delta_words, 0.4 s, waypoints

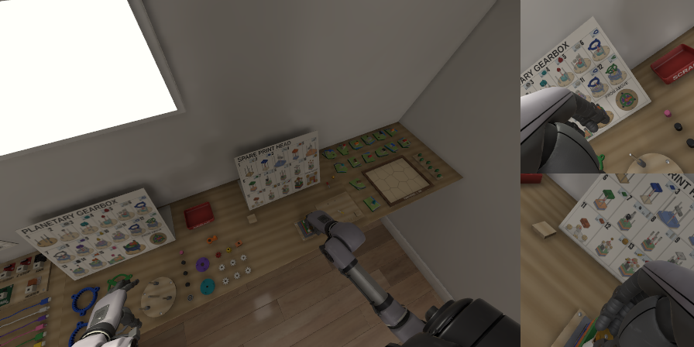R 218 807 227, 0 100 0, -49 0 87, 9, tips 13 35 124, 21 57 124, 5 60 125, -12 43 55, -28 40 51. L -380 690 -34, 0 100 0, 47 0 -88, 96, tips 15 12 123, 26 -105 124, 5 -106 125, -16 -106 122, -40 -102 103. Base. Head -28 58. Camera 910, 0 85 53, 100 0 0

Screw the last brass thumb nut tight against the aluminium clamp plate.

R right 1 tipaway 0 open 5t500497500i500503500m500504500r500500500l500500500 L right 0 B500500500
